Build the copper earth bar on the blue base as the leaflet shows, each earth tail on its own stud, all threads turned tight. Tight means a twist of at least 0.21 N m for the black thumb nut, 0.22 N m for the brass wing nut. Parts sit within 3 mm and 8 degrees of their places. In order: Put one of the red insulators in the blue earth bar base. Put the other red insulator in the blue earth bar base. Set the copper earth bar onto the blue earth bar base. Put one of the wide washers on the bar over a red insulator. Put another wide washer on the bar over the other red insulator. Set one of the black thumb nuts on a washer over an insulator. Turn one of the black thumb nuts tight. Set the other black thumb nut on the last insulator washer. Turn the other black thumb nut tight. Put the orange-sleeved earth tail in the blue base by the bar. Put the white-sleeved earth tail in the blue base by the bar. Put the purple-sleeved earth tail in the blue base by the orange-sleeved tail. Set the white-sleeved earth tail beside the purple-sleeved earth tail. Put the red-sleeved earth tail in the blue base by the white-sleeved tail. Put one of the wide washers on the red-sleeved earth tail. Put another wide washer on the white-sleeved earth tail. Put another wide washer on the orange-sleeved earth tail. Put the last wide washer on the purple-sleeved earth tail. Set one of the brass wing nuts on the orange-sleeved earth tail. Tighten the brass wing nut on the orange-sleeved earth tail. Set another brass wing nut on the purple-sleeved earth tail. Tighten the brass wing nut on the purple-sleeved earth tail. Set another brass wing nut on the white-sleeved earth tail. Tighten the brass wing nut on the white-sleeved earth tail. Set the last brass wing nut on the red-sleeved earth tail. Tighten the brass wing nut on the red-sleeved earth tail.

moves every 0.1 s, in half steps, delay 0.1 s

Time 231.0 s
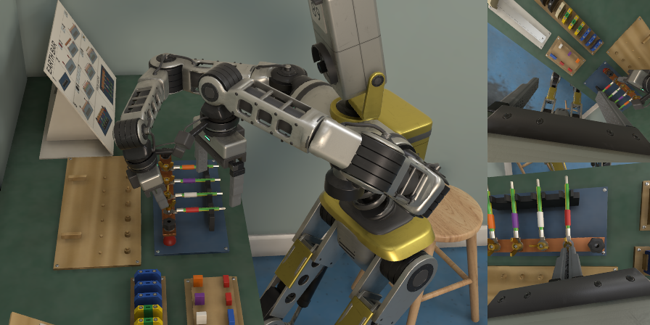C535 R464766583529595510530501405003e461717649 L495708526500600500447500585110e556666490

R500484500
R499490498502500499500
hold
R500500500
hold
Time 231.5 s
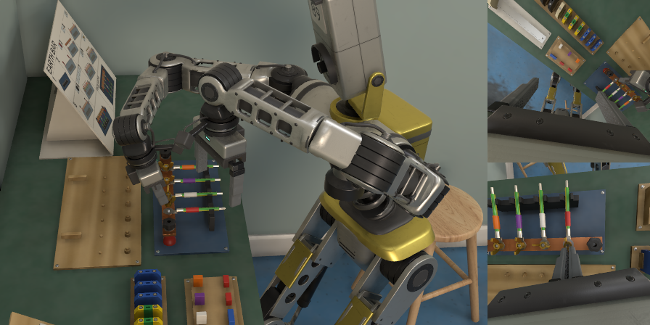C535 R464763583530595511530502404003e461716648 L495708526500600500447500585110e556666490

R500500500499500503500
R500502500498500508500
R501502502494500514500
R500502504493500520500
R500502504494502519500
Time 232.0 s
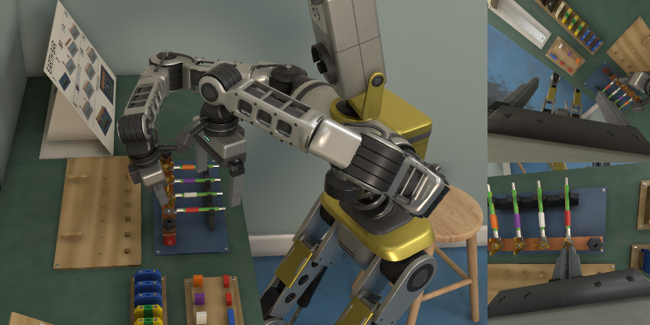C535 R464764584522597508530501404003e462715651 L495708526500600500447500585110e556666491

R501506502497500511500
R500510500
R500514500
R500512500
R500510500
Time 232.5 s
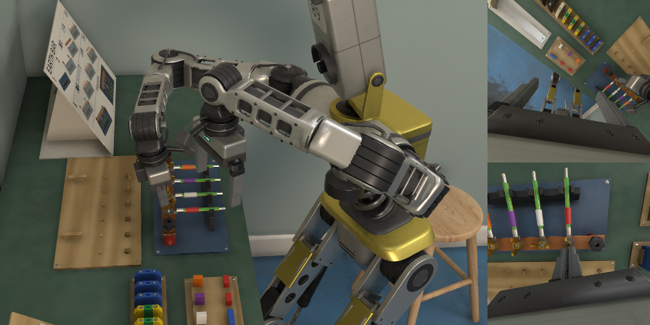C535 R464766584515599506529501404003e462716652 L495708526500600500447500585110e556666490

R500508500
hold
hold
R500506504500550500500e506492520
R500506509500598500500
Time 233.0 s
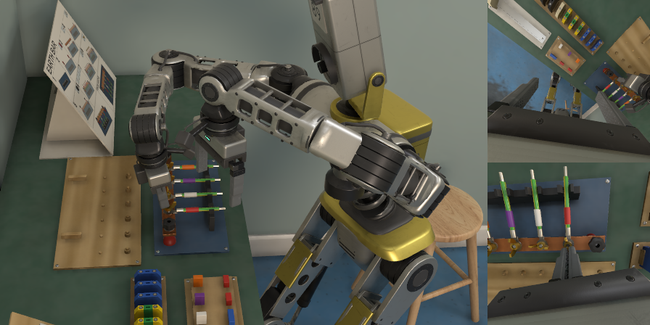C535 R464767584516599504516501401003e463715654 L495708526500600500447500585110e556666490

R501506511500618500500
R504506512502620499500
R506506511502620499500
R507506510502620499500
R508506507499620498500
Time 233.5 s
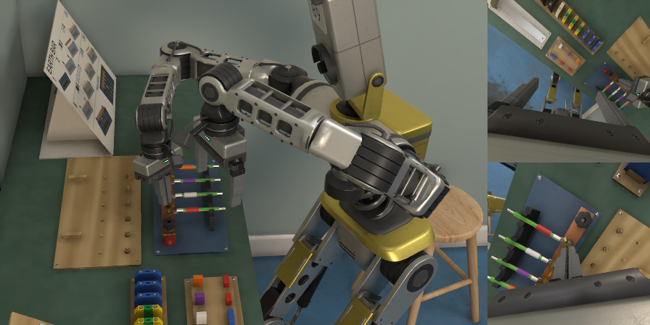C535 R464767586511599488427500431003e467715663 L495708526500600500447500585110e556666491

R507506505499612498535
R506506503501572497500
R504506503501528497500e502494504
hold
R498498496503500501500
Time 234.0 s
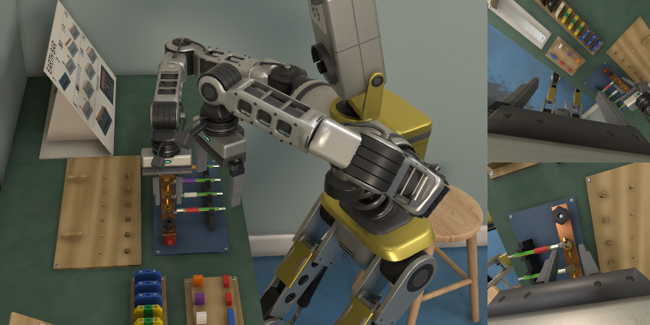C535 R466768587503599484401501490038e469715668 L495708526500600500447500585110e556666490

R493500479518500504500
R487502459531500506500
R479502457525500505500
R471502470
R465500494
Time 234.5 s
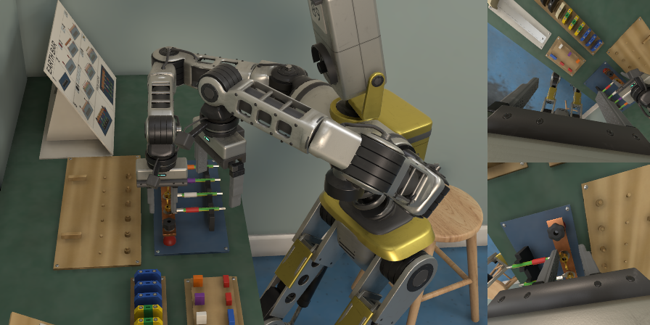C535 R462768579500600500401500489039e462714651 L495708526500600500447500585110e556666490

R461500512
R470500532
R487500548
R508500548
R524502537
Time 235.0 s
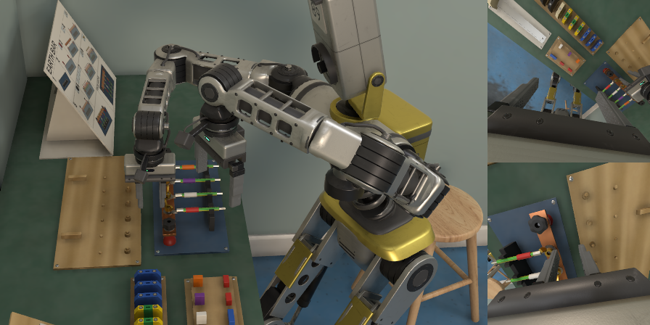C535 R457768587500600500401500490038e465714659 L494708526500600500447500585110e556666490

R535502511
R539502488
R529500466
R514500454
R492500452
